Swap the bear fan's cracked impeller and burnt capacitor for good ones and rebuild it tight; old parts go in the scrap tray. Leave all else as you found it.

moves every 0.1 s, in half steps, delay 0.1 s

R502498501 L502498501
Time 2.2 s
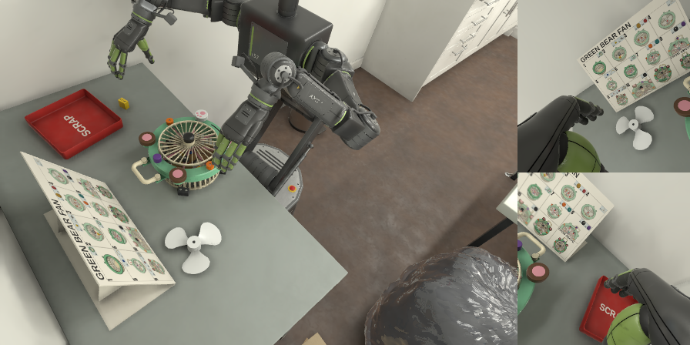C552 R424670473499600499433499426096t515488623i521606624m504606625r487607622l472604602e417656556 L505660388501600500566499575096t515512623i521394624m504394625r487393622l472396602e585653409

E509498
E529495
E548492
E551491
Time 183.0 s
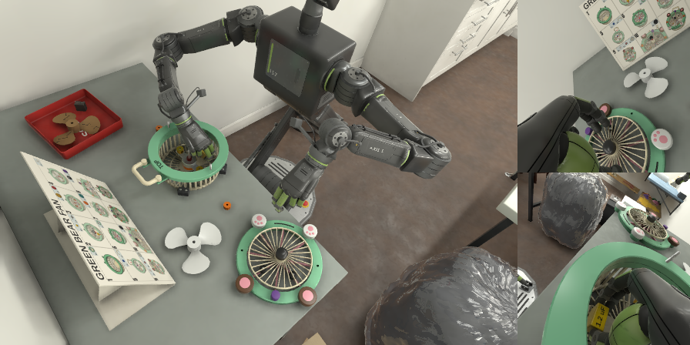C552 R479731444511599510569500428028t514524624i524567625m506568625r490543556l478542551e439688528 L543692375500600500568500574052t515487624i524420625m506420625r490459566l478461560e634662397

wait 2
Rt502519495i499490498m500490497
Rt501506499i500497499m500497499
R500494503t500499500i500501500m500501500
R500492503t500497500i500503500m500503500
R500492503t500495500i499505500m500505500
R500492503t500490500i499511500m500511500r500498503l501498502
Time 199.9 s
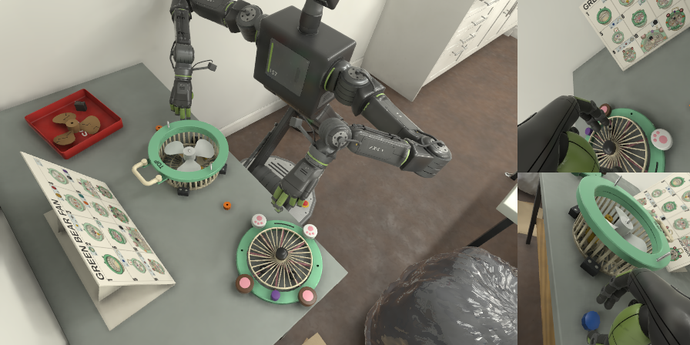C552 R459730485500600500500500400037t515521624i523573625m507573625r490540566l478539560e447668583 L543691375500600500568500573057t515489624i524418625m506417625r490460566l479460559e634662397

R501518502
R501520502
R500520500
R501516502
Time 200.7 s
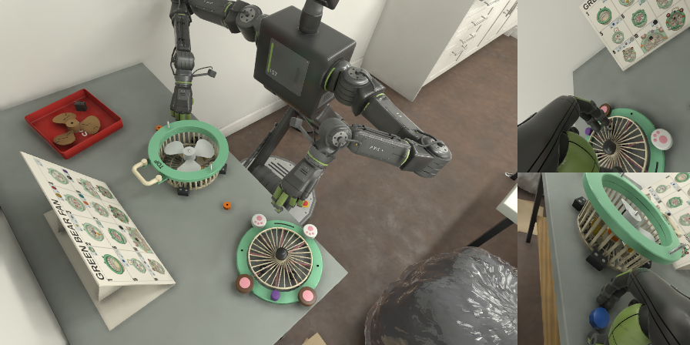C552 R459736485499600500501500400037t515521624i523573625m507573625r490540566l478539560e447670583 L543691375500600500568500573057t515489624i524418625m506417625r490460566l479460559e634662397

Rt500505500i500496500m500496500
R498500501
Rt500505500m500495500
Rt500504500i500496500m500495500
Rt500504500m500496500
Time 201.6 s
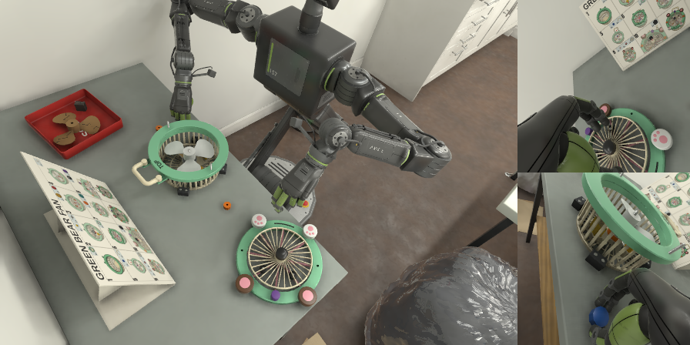C552 R458736485499600500500500400023t515528625i524566625m507566625r490540566l478539560e446670582 L543691375500600500568500573057t515489624i524418625m506417625r490460566l479460559e634662397

Rt500508498i499497499m500496499r500500499l501500499
Rt501515496i499494499m500493498r500500497l501500497
R501500502t501518494i499492498m499491497
Rt501516495r500500497l501500497
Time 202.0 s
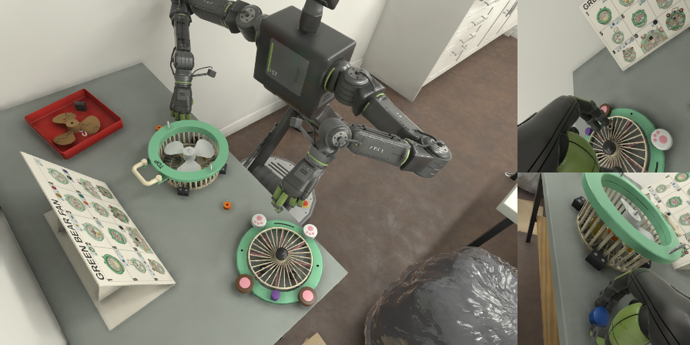C552 R458736485499600500500500400021t515530624i523565625m506566625r490540565l479539559e446670582 L543691375500600500568500573057t515489624i524418625m506417625r490460566l479460559e634662397

Rt501516495i499491497m500490496r500500497l500500498
Rl500500498
Rr500500497l500500498
Rt500511497i499495499m500493498l500501498
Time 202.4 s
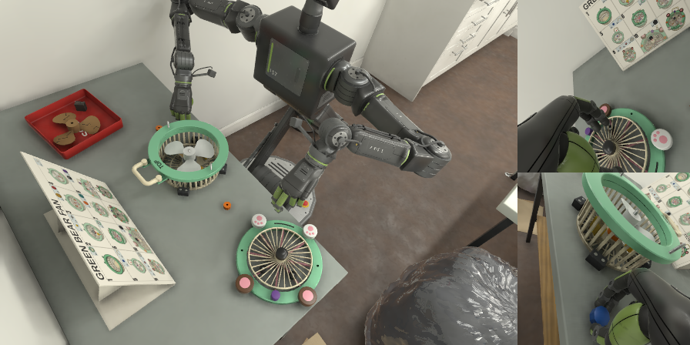C552 R458736485500600500500500400019t516531624i524565625m506565625r490540561l479539555e446670582 L543691375500600500568500573057t515489624i524418625m506417625r490460566l479460559e634662397

Rr500501497l500501498
Rt500512497l500501498
Rt501514496i499494498m499492497l500501498
Rt501516495i499493498m499491497r499501498
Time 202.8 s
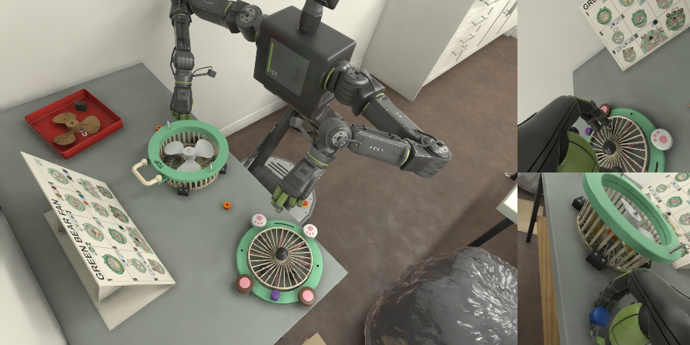C552 R459736485500600500500500400020t515530624i523565625m507565625r490541558l479541553e446670582 L543691375500600500568500573057t515489624i524418625m506417625r490460566l479460559e634662397

Rt501517495l500501499
Rt501514496i499494498m500493497r499501499
R501492502t500511497i500495499m500494498r500502499
R500480500
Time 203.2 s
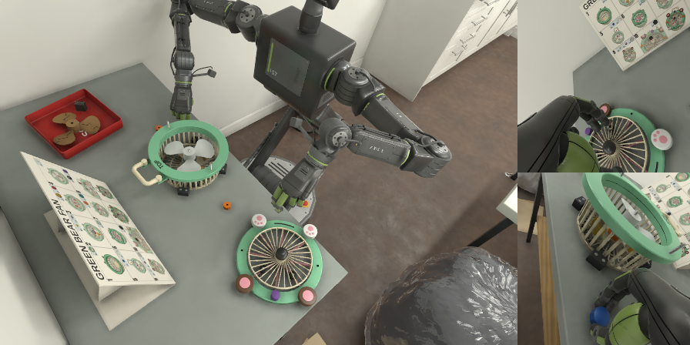C552 R459736485500600500500500400019t515530624i523564625m506565625r490542556l478542551e446670582 L543691375500600500568500573057t515489624i524418625m506417625r490460566l479460559e634662397

R499464498500498500500
R500450497
R503434490500496500500
R505424483500490500500
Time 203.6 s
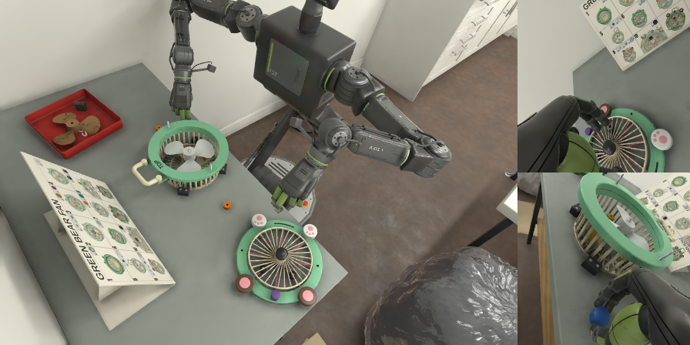C552 R458729485500600500501500400020t515530624i524564625m506565625r490543556l478542551e447668583 L543691375500600500568500573057t515489624i524418625m506417625r490460566l479460559e634662397

R506420475500484500500e483488475
R507420464502478499500t501512497m500493498
R508430450502472499500t501513496i499494498m500492497
R511452440499466498500
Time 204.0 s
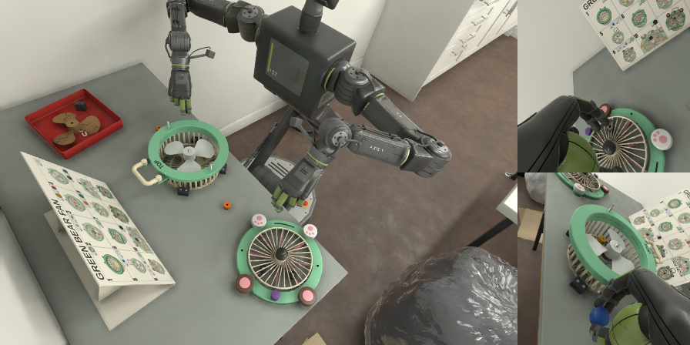C552 R460712479499600500512500401020t515530624i524564625m506565625r490543556l478542551e443666578 L543691375500600500568500573057t515489624i524418625m506417625r490460566l479460559e634662397

R514470428499460498500t501514496
R516486418500452500500t501512497m500493498
R517496409500446500500t501514496m500492497
R518498404499444498500t501516495i498493498
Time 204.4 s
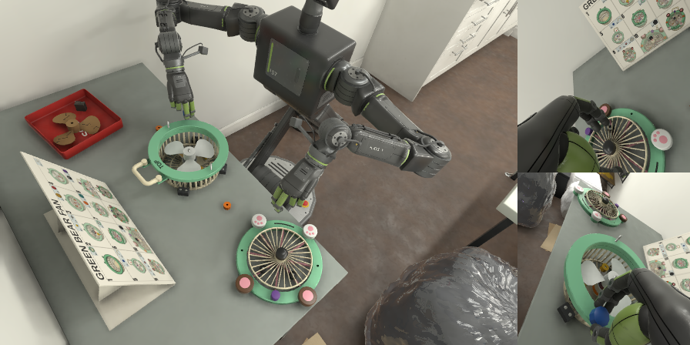C552 R463705464500600500542500409019t515530624i524564625m506565625r490543556l478542551e436669557 L543691375500600500568500573057t515489624i524418625m506417625r490460566l479460559e634662397

R518498407499446498500t501517495m499491496
R517498415498452501500
R515502432498460501500
R512508447498468501500
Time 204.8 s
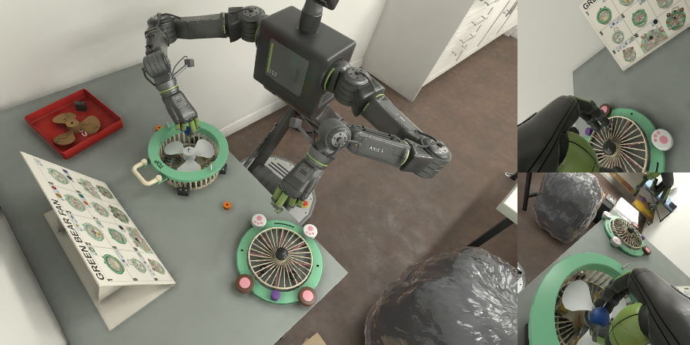C552 R466705443500600501574500432019t515530624i523564625m506565625r490543556l478542551e435673530 L543692375500600500568500573057t515489624i524418625m506417625r490460566l479460559e634662397

R508512463497476500500e513502446
R505514478497484500500
R501510489500492500500
R500504497500498500500t501514496i500494498m500493497
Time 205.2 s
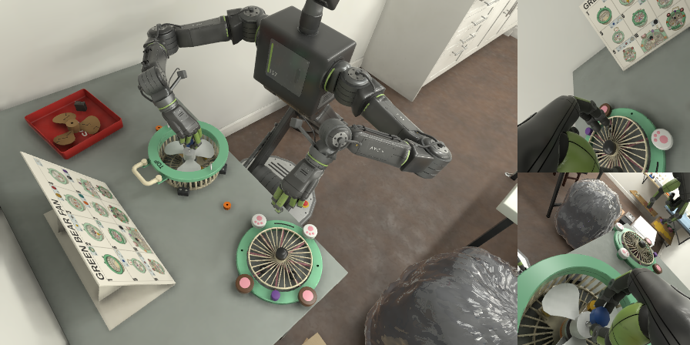C552 R468708434500600500585500448019t515530624i523564625m506565625r490543556l478542551e438674517 L543692375500600500568500573057t515489624i524418625m506417625r490460566l479460559e634662397

Rt500511497i500495499m500494498
hold
hold
hold
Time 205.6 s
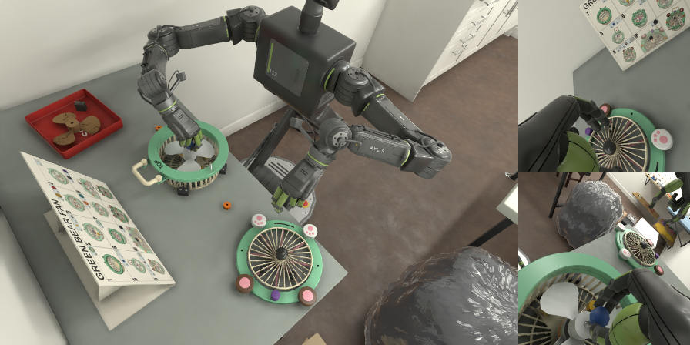C552 R468709433500600500586500449020t515530624i524564625m506565625r490543556l478542551e438674516 L543692375500600500568500573057t515489624i524418625m506417625r490460566l479460559e634662397

hold
R498498504
hold
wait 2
R498504504
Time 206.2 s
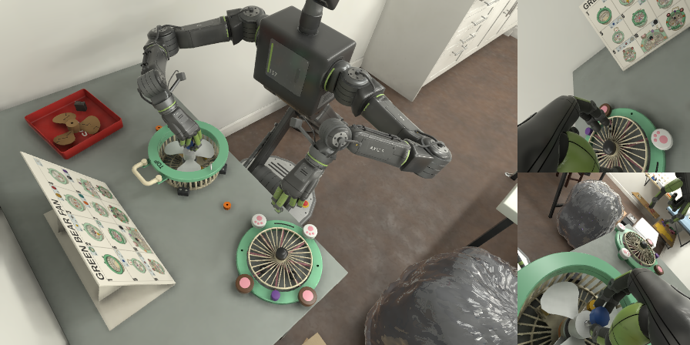C552 R468709433500600500586500449020t515530624i524564625m506565625r490543556l478542551e438674516 L543692375500600500568500573057t515489624i524418625m506417625r490460566l479460559e634662397

R495510507
R497514505
R498516504
R500518503
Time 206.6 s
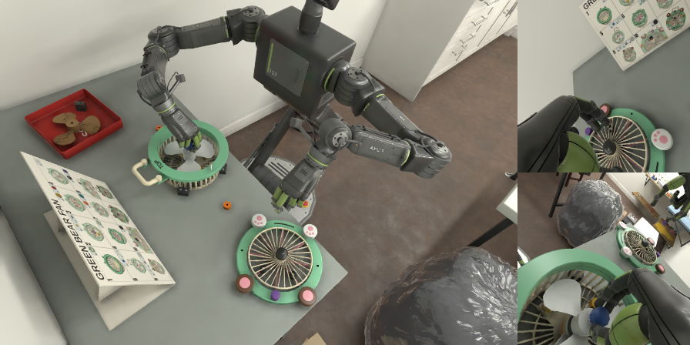C552 R468711434500600500586500449020t515530624i524564625m506565625r490543556l478542551e438675517 L543692375500600500568500573057t515489624i524418625m506417625r490460566l479460559e634662397

R500518503
R500510503
hold
hold
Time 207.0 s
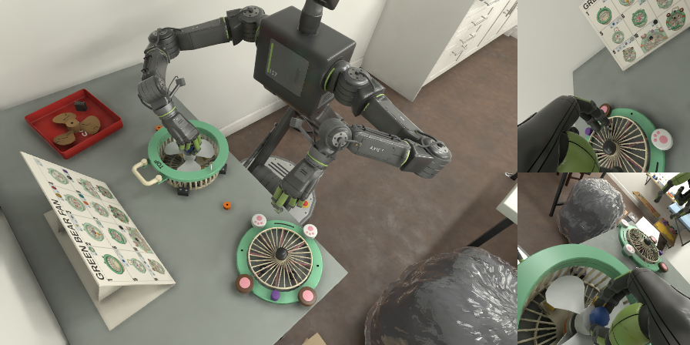C552 R467714434500600500586500449020t515530624i524564625m506565625r490543556l478542551e438677517 L543692375500600500568500573057t515489624i524418625m506417625r490460566l479460559e634662397

R502502503501540502500t500514496i498493498m500492497
R502506503501580502500t501515496
R502504503498594501500
R502502503498590501500t501517495i499493498
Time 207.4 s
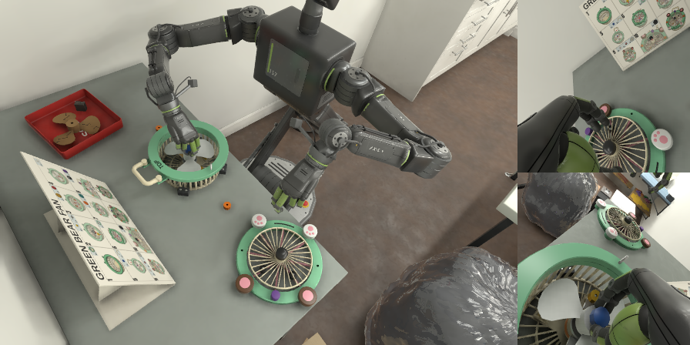C552 R468715434500600501561501421019t515530624i523564625m506564625r490543556l478542551e437677523 L543692375500600500568500573057t515489624i524418625m506417625r490460566l479460559e634662397

R501502502501588502500t502521493i499491497m500491496
R501502502501590502500t503523492i499490497m500489496
R503500500500590503500i499491497
R503500500500594503500
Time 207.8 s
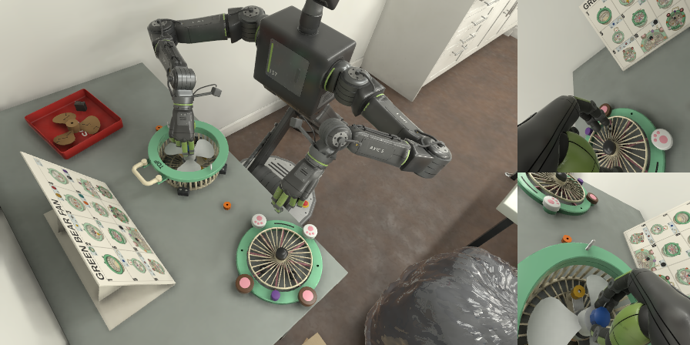C552 R468715434500600500499500400019t514530624i523563625m506565625r490543556l478542551e435675528 L543692375500600500568500573057t515489624i524418625m506417625r490460566l479460559e634662397

R503500500501604502500
R502500499501614502500
R502500499501618504500
R503500498502618503500e542478392
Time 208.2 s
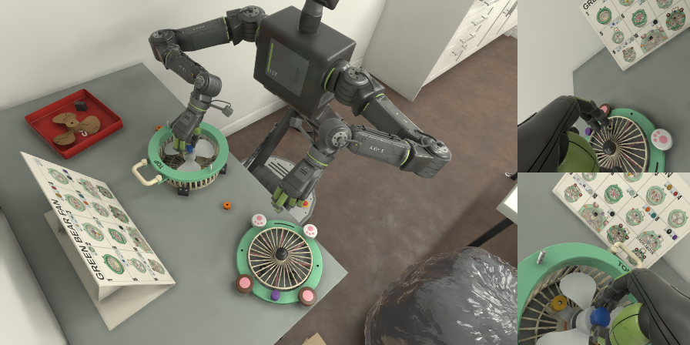C552 R468715434501600499428500431019t514530624i523563625m507565625r490543556l478542551e439677516 L543692375500600500568500573057t515489624i524418625m506417625r490460566l479460559e634662397

R500498497502616503500e541432398
R499496498502600503500e539428418
R500496500502556503500t506522493
R500496500501518502500e509486485
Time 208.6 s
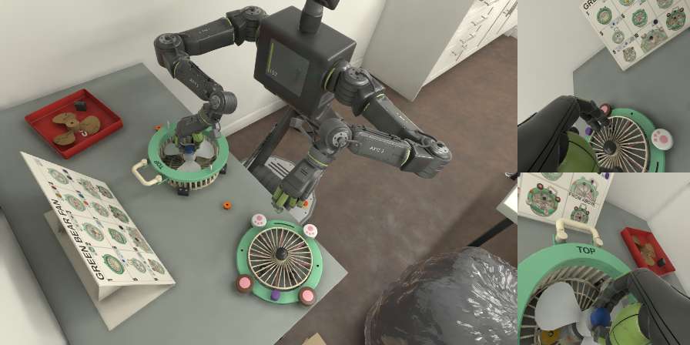C552 R468715433500600500400500499019t513530624i523563625m507565625r490543556l478542551e447668496 L543692375500600500568500573057t515489624i524418625m506417625r490460566l479460559e634662397

hold
hold
R498496504t503514496i499495498m500493497e498492501
R497496505t500502500i500499500m500499500e498488501
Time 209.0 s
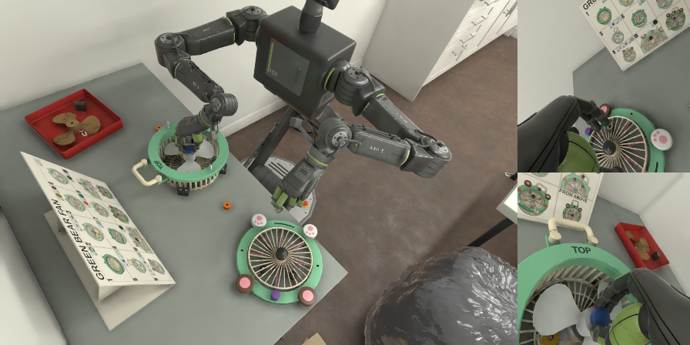C552 R468715433500600500400500502019t514530624i523563625m507565625r490543556l478542551e448667494 L543692375500600500568500573057t515489624i524418625m506417625r490460566l479460559e634662397

Rt499498500i500501500m500502500e498488501
R498498504500492500500t499497500i500504500m500504500
R498498504500452500500t500493499i500507500m500507500r500499501l500499501e481454531
R498498504500408497500t501493499i500507500r500499502l500500503e465442562 Le500496503
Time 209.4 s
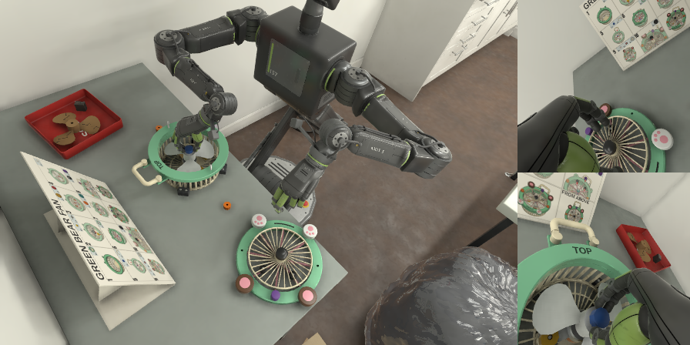C552 R468716433500600500400500495025t514526625i524566625m507568625r490543556l478542551e447664495 L543692374500600500568500574057t515489624i524418625m506417625r490460566l479460559e634661397

R498498507502388496500t501495500m500503500r500498506l501498505
R501500507500384497500t501499500r500499504l500499503
R501500504499386498500r500499506l501498505
R500498503499390498500t500501500r500499505
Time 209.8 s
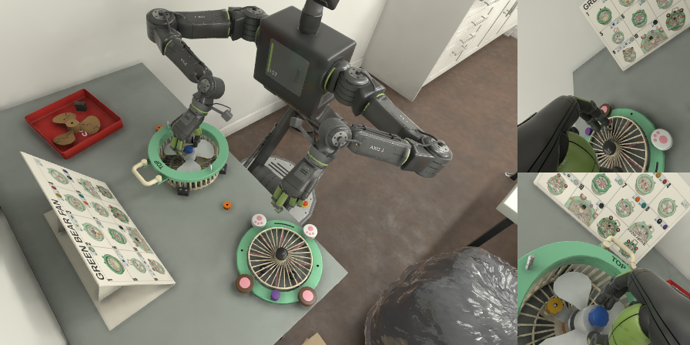C552 R468716434500600501435500424036t515521624i524572625m507572625r490541561l478540556e439657512 L543691375500600500568500573057t515489624i524418625m506417625r490460566l479460559e634661397

R500498503499402498500
R500498503498414497500l500500501
R500498503499422496500r500500501l500500501
R498496501500426497500
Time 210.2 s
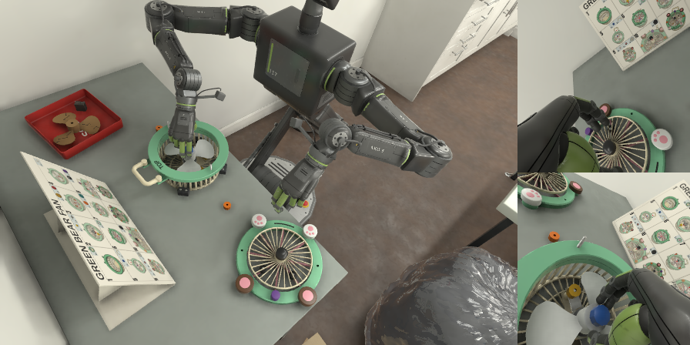C552 R468715434499600501499501400035t515521624i524572625m507572625r490540565l479539559e435658526 L543692375500600500568500573057t515489624i524418625m506417625r490460566l479460559e634661397

R500496500499426498500 L500498503
R500498500498426497500
R498498501499420498500t500504500i500497500m500495500e506552475
R500498503499410498500
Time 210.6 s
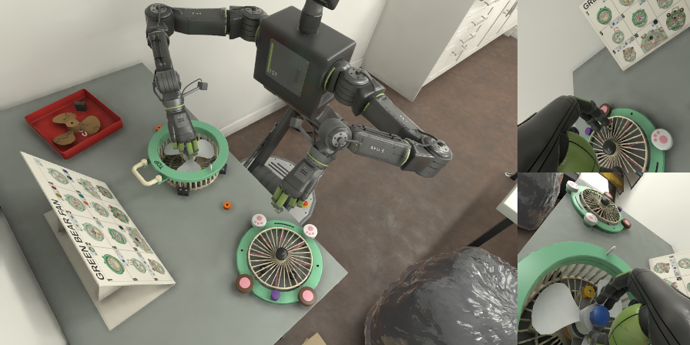C552 R467715434499600500552501414035t515521624i524572625m507572625r490540566l479539560e435661527 L543692375500600500568500573057t515489624i524418625m506417625r490460566l479460559e634661397

R500498503499414498500t500504500m500495500
R501498502499446498500t500504500i500497501m500495500
Rm500495500
Rt500503500i500496500m499500500
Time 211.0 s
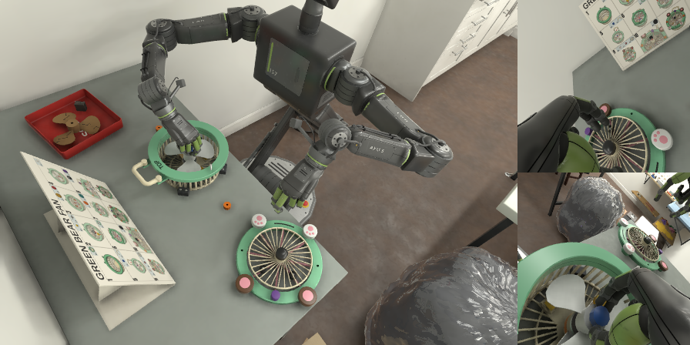C552 R467715434500600500586500449025t515527624i524568625m507565625r490540566l479539560e437669518 L543692375500600500568500573057t515489624i524418625m506417625r490460566l479460559e634660397

Rt500499500i500494500m500501500
hold
R500498503500508500500t501505499i500498499m500496499
R500498503501540502500t501515496i499494497m500492497r500500498l500501498e491486527
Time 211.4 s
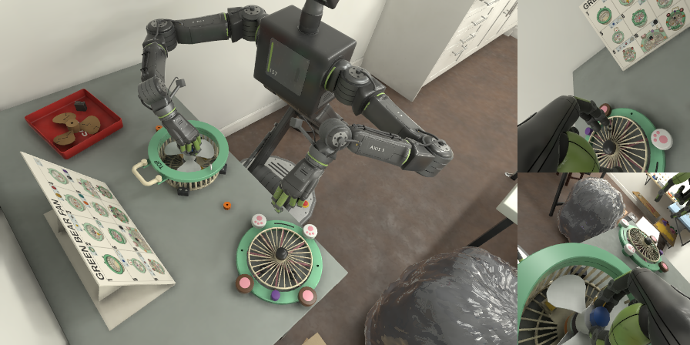C552 R468715434500600500586500448024t515527624i524564626m507566626r490540566l479539560e437669518 L543692375500600500568500573057t515489624i524418625m506417625r490460566l479460559e634660397

R498496504500574503500t502524492i498489496m499488495r500500497l501500497e484458551
R498494504498584501500t503524492i498488496m499488495r500500497l501501497
R500494503498578501500r500500497l501501497
R498496501498572501500m500487495r500500497e498462517
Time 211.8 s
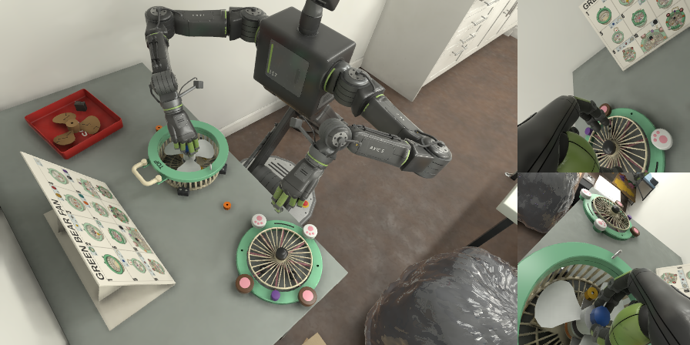C552 R468715434500600501550501413019t515530624i524564625m506565625r490540563l479540557e435663526 L543692375500600500568500573057t515489624i524418625m506417625r490460566l479460559e634661397

R498496501498572501500r500500497l500500498e501458504
R498496501498574501500r500500497l500500498
R498496501501574502500
R498496501501576502500t502523492m499488495r500501497l500501498
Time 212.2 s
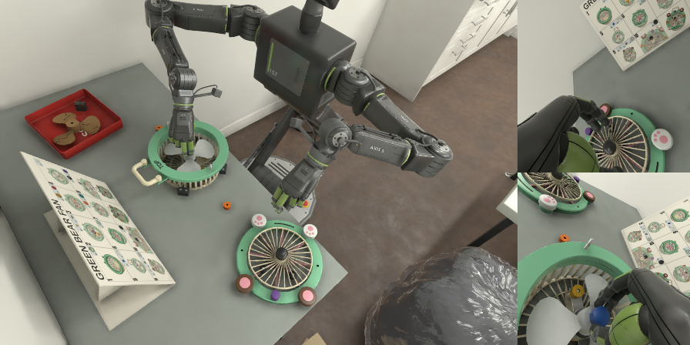C552 R468715434500600500498500400019t515530624i524564625m507564625r490540559l479540554e435656527 L543692375500600500568500573057t515489624i524418625m506417625r490460566l479460559e634661397

R498496501500588503500e513494446
R498494501500600503500
R498494501500608503500r499501499l500501498e530496409
R497494500500614503500
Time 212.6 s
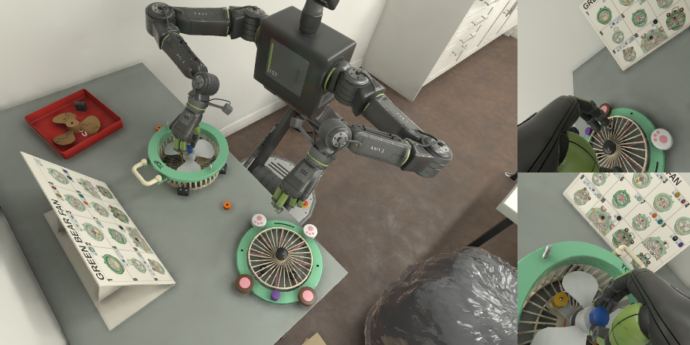C552 R468715434500600501435501424019t515530624i524564625m506564625r490541557l478541552e437655516 L543692375500600500568500573057t515489624i524418625m506417625r490460566l479460559e634661397

R498494501500616503500e550500399
R497494502500614503500t501520493i498491497m499490496r500501499e557466408
R497492502500580503500t501509498i499497499m500496498e547454437
R498492504500534503500t501499500i500501500m500501500r500499500e526466472
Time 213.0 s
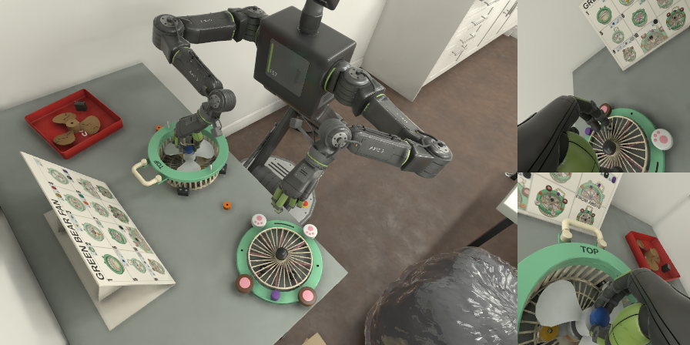C552 R468715433500600500400500495019t514529624i524563625m506564625r490542556l478542551e447653496 L543692375500600500568500573057t515489624i524418625m506417625r490460566l479460559e634661397

Rt501497500i501503500m500503500r500499501l500500501e511478491
R498494504502498499500t501496500i500505500m500504500
R498498504502460499500t500495500i500508500m500507500r500499502l500499501e489480522
R500502503500414497500t500495500i500506501r500499506l501497503
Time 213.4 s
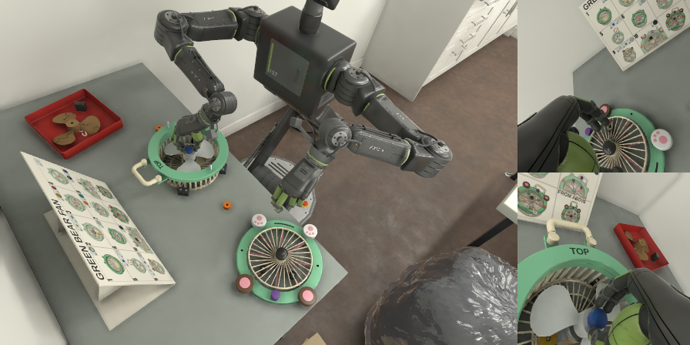C552 R468715433500600500400500498028t515524624i524567625m506568625r490541557l478542551e450648493 L543692375500600500568500573057t515489624i524418625m506417625r490460566l479460559e634661397

R501500504500390497500t500497500m500503500r500499504l501497504
R501500507500384497500t500499500r500500503l501499505
R501498504500384497500t500501500r500500502l500500504
R501500504500390497500r500500502l500500503
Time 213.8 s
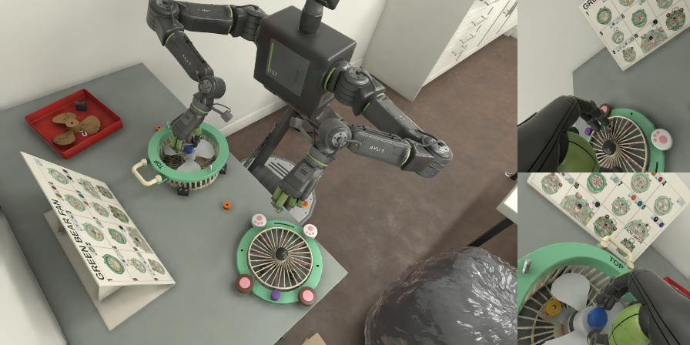C552 R468715434500600501432500427036t515521624i524572626m506572625r490540562l479539556e441646509 L543692375500600500568500573057t515489624i524418625m506417625r490460566l479460559e634661397

R500500503498402497500r500500502e481504569
R500498503498418497500r500500502l501500502
R501498502499426496500r500500502
R501498502499432496500r500500502
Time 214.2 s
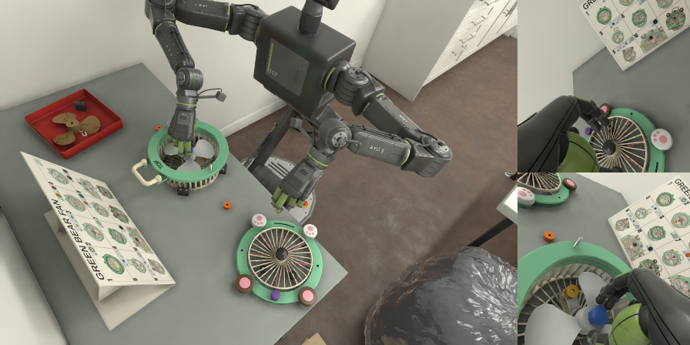C552 R468715434499600501494501400035t515522624i524572626m506572625r490540564l479539559e437646524 L543692375500600500568500573057t515489624i524418625m506417625r490460566l479460559e634661397

R498498501498434497500
R500496503497434500500e492542506
R500498503499436498500e493564495
R500498503499428498500t500505500i500494500m500495500e496586483
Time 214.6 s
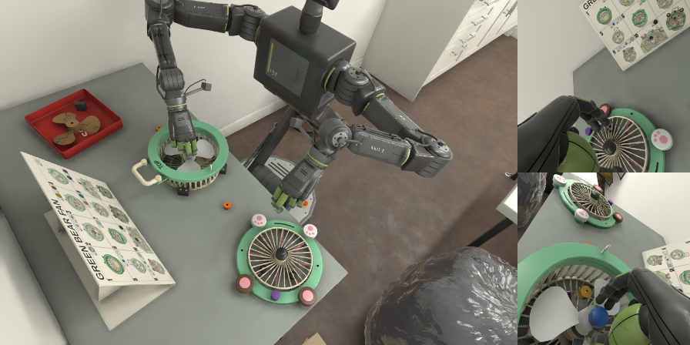C552 R468715434499600500542500409035t515522624i524572626m506572625r490540566l479539560e435651526 L543692375500600500568500573057t515489624i524418625m506417625r490460566l479460559e634661397

R501498502499414498500e507594461
R500498503499414498500t500505500i500493500m500495500
R500500503499448498500t500504500i500493500m500495500
R501500502500482500500t500504500i500498500m500499500
